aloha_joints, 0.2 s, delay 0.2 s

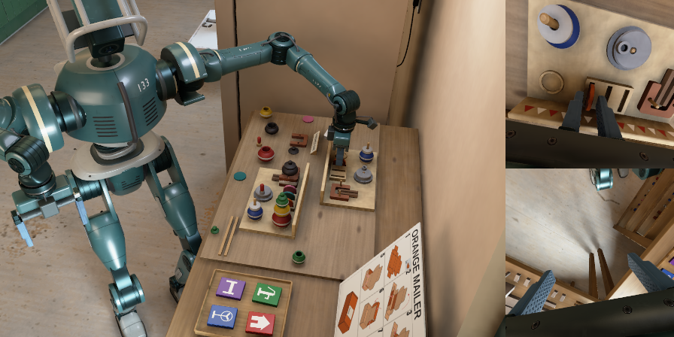R joints -21 135 29 112 -51 76 -143, 392 -278 261, 0 0 -100, 0 100 0, 110. L joints 71 90 -82 88 -89 79 44, 367 567 63, 0 -1 -100, 72 -70 1, 21. Torso joints 354. Base. Camera 1287 -307 1088, -65 39 -65, 53 85 -2
[1.241, 1.563, -1.423, 1.532, -1.558, 1.386, 0.764, 0.19, -0.375, 2.349, 0.505, 1.962, -0.897, 1.320, -2.492, 1.00, 0.354, 0.000, 0.000, 0.000]

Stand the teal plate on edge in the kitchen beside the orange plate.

[1.247, 1.565, -1.415, 1.533, -1.558, 1.399, 0.763, 0.19, -0.374, 2.349, 0.505, 1.962, -0.897, 1.319, -2.492, 1.00, 0.354, 0.000, 0.000, 0.000]
